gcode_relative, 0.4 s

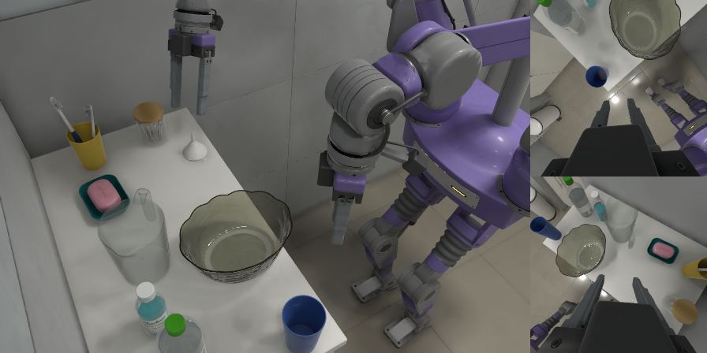R 615 -201 252, 30 30 -90, 50 -86 -12, 52. L 528 178 250, 3 3 -100, -60 -79 -5, 32. Camera 831 492 827, -33 -59 -74, -87 49 0

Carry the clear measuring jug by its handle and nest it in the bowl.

T1 G91 G1 X55.7 Y6.9 Z-42.7 A4.5 B-10.0 C11.6 S52.0
T2 G91 G1 X30.2 Y15.7 Z-72.1 A1.1 B-0.4 C-15.6 S32.3
